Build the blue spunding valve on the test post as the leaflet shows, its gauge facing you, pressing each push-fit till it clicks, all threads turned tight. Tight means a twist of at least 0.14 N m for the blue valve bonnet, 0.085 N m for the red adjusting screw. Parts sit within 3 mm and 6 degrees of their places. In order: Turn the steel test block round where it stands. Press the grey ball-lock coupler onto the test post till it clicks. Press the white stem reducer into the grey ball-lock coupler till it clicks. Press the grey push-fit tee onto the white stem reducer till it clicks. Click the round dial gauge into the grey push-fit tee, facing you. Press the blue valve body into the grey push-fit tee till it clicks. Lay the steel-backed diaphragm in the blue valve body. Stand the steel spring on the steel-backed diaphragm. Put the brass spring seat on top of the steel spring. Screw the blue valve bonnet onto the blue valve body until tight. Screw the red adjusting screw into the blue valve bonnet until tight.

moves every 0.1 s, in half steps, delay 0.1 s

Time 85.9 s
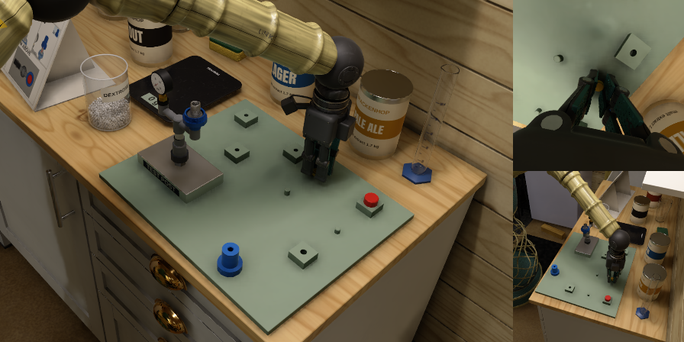C542 R541693469500600499553501585014e440584427

R462434495e455446501
R439422491e437428499
R423422490
R417424488
R418426486
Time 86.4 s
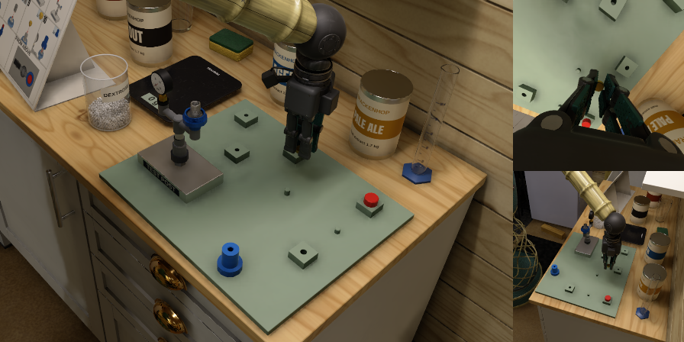C542 R527675467501600500553500585014e423565426

R420426486
R417426488
R417426488
R417428488
R415432489
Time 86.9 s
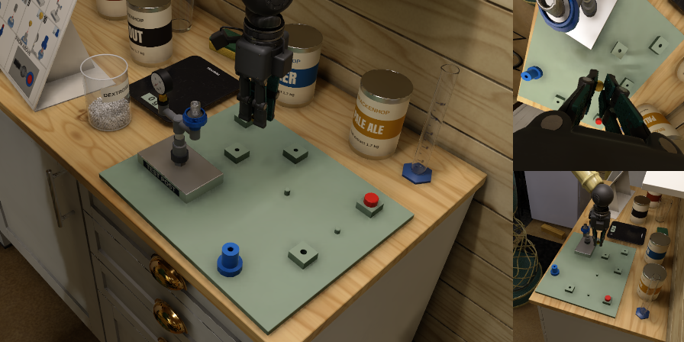C542 R505656463501600500553500585014e401547421

R413438488
R419454488
R429474490
R456502493
R480520497
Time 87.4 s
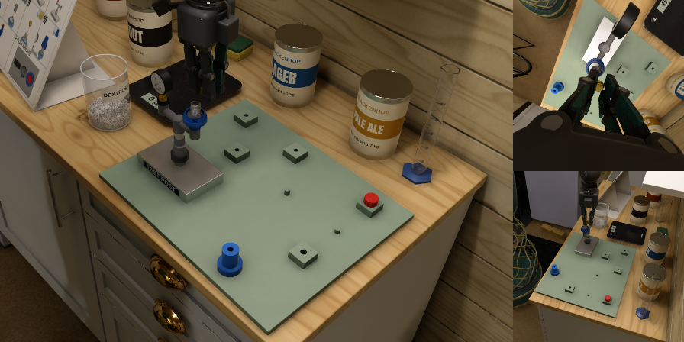C542 R484644460500600500553500585014e383538416

R496518501
hold
hold
hold
hold
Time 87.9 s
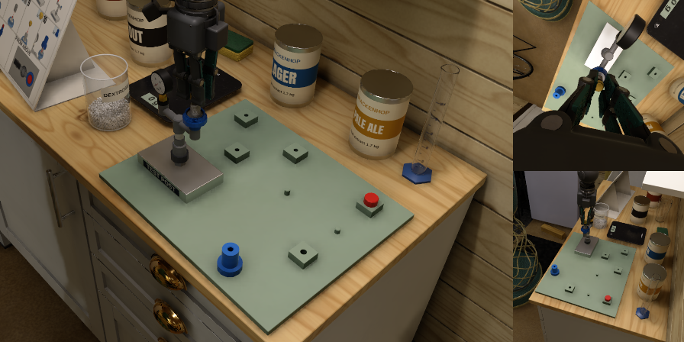C542 R483646460500600500553500585014e383538417

R500500500
hold
hold
R500504500
R500512500
